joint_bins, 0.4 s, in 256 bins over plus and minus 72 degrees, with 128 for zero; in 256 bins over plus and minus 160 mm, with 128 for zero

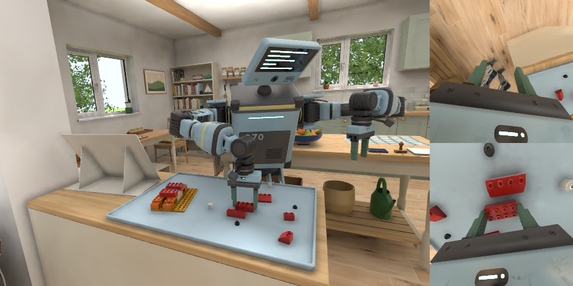R joints 120 27 -104 88 -88 78 -105, 551 -134 27, 0 -1 -100, -26 -97 1, 63. L joints 123 69 -84 124 -83 98 -89, 409 320 152, 1 1 -100, 57 -82 0, 60. Torso joints 396. Base. Camera 1280 -174 407, -98 -7 -21, -7 100 -5

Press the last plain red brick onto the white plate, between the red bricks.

131 132 129 133 130 131 127 122 128 128 128 128 128 128 128 138 128 128 128 128
